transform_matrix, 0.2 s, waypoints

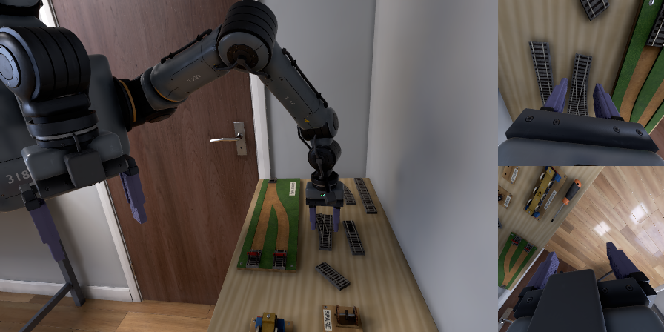R 392 -13 318, 0 0 -100, 0 -100 0, 94. L 375 514 46, 0 0 -100, -84 -54 0, 49. Base. Camera 783 -72 522, -71 59 -37, 66 74 -10
right matrix: 1.000 0.000 0.000 0.392 0.000 -1.000 0.000 -0.013 0.000 0.000 -1.000 0.318; gripper: 0.094
left matrix: 0.541 -0.841 0.000 0.375 -0.841 -0.541 0.004 0.514 -0.003 -0.002 -1.000 0.046; gripper: 0.049
base: 0.000 0.000 0.000

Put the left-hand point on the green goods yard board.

left matrix: 0.540 -0.842 0.000 0.375 -0.842 -0.540 0.004 0.514 -0.004 -0.002 -1.000 0.035
